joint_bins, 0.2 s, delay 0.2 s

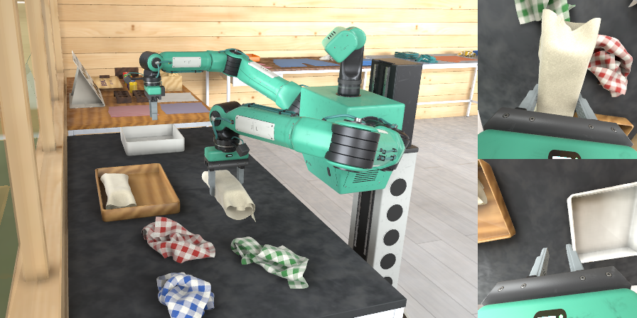R joints 127 58 -122 82 -72 94 19, 614 -480 178, -1 0 -100, 1 -100 0, 36. L joints 112 44 -102 111 106 -88 -26, 526 186 128, 0 -1 -100, 100 -2 0, 65. Torso joints 493. Base. Camera 896 1359 649, -31 -89 -33, -95 32 2

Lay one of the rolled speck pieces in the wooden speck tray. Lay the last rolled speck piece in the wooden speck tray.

128 128 128 128 128 128 128 84 125 114 130 117 124 131 133 128 128 128 128 128
